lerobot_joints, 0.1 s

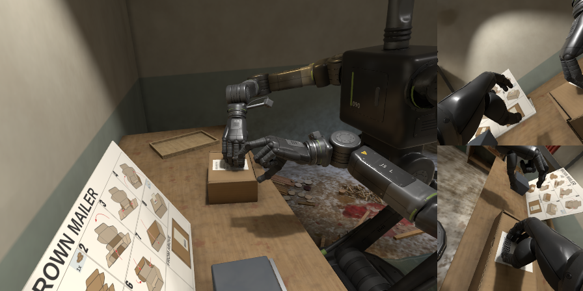R joints 78 41 -77 105 85 -59 -10, 463 -58 887, 0 1 -100, 32 95 1, 32, tips 15 24 124, 21 71 125, 4 70 125, -13 71 122, -27 74 109. L joints 39 49 -59 137 -25 -67 73, 480 129 956, 76 -12 -64, -63 10 -77, 62, tips 15 -8 125, 24 -86 126, 6 -86 125, -10 -40 66, -21 -39 60. Torso joints 248. Base. Camera 646 714 1277, -13 -91 -39, -98 17 -6
{"right_j1.pos": 78.3, "right_j2.pos": 40.6, "right_j3.pos": -76.7, "right_j4.pos": 105.0, "right_j5.pos": 84.9, "right_j6.pos": -58.6, "right_j7.pos": -10.4, "right_grip.pos": 33, "right_thumb_x.pos": 15.1, "right_thumb_y.pos": 23.5, "right_thumb_z.pos": 123.7, "right_index_x.pos": 20.9, "right_index_y.pos": 70.5, "right_index_z.pos": 125.1, "right_middle_x.pos": 4.3, "right_middle_y.pos": 70.4, "right_middle_z.pos": 124.6, "right_ring_x.pos": -12.7, "right_ring_y.pos": 71.0, "right_ring_z.pos": 121.9, "right_little_x.pos": -27.4, "right_little_y.pos": 73.6, "right_little_z.pos": 109.4, "left_j1.pos": 38.8, "left_j2.pos": 48.6, "left_j3.pos": -58.7, "left_j4.pos": 136.9, "left_j5.pos": -24.9, "left_j6.pos": -66.6, "left_j7.pos": 73.5, "left_grip.pos": 65, "left_thumb_x.pos": 14.9, "left_thumb_y.pos": -8.3, "left_thumb_z.pos": 124.8, "left_index_x.pos": 23.8, "left_index_y.pos": -85.6, "left_index_z.pos": 125.6, "left_middle_x.pos": 6.1, "left_middle_y.pos": -85.7, "left_middle_z.pos": 125.2, "left_ring_x.pos": -9.9, "left_ring_y.pos": -40.1, "left_ring_z.pos": 66.1, "left_little_x.pos": -21.1, "left_little_y.pos": -38.8, "left_little_z.pos": 59.9, "t1.pos": 248.1, "forward.pos": 0.0, "left.pos": 0.0, "turn_left.pos": 0.0}

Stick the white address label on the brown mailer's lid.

{"right_j1.pos": 78.0, "right_j2.pos": 40.4, "right_j3.pos": -77.0, "right_j4.pos": 104.7, "right_j5.pos": 84.8, "right_j6.pos": -58.8, "right_j7.pos": -10.6, "right_grip.pos": 42, "right_thumb_x.pos": 15.2, "right_thumb_y.pos": 18.5, "right_thumb_z.pos": 124.7, "right_index_x.pos": 20.9, "right_index_y.pos": 74.7, "right_index_z.pos": 125.9, "right_middle_x.pos": 4.1, "right_middle_y.pos": 72.4, "right_middle_z.pos": 126.4, "right_ring_x.pos": -12.7, "right_ring_y.pos": 71.1, "right_ring_z.pos": 121.9, "right_little_x.pos": -27.4, "right_little_y.pos": 73.8, "right_little_z.pos": 109.4, "left_j1.pos": 38.9, "left_j2.pos": 48.6, "left_j3.pos": -58.7, "left_j4.pos": 136.9, "left_j5.pos": -24.8, "left_j6.pos": -66.6, "left_j7.pos": 73.5, "left_grip.pos": 65, "left_thumb_x.pos": 15.0, "left_thumb_y.pos": -8.3, "left_thumb_z.pos": 124.8, "left_index_x.pos": 23.8, "left_index_y.pos": -85.8, "left_index_z.pos": 125.6, "left_middle_x.pos": 6.0, "left_middle_y.pos": -86.1, "left_middle_z.pos": 125.1, "left_ring_x.pos": -10.0, "left_ring_y.pos": -40.1, "left_ring_z.pos": 65.7, "left_little_x.pos": -20.8, "left_little_y.pos": -38.7, "left_little_z.pos": 59.9, "t1.pos": 247.8, "forward.pos": 0.0, "left.pos": 0.0, "turn_left.pos": 0.0}
